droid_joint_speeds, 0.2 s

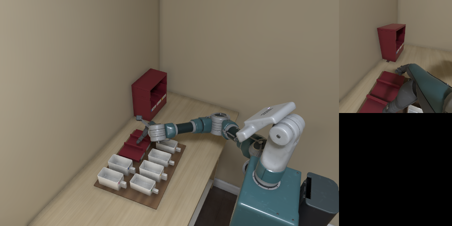R joints 61 45 -63 101 -160 101 -42, 641 -264 129, 58 5 -81, 8 -100 0, 96, tips 15 -11 124, 23 104 125, 6 104 125, -10 40 66, -21 39 60. Torso joints 706. Base. Camera 130 547 1050, 32 -71 -63, -90 -43 2

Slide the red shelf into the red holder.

[0.10, -0.03, -0.26, -0.21, 0.06, -0.18, 0.14, 0.00, 0.000, 0.000, 0.000, 0.000, 0.000, 0.000, 0.000, 0.000, 0.000, 0.000, 0.000, 0.000, 0.000, 0.000, 0.000, 0.001, 0.000, 0.000, 0.00]
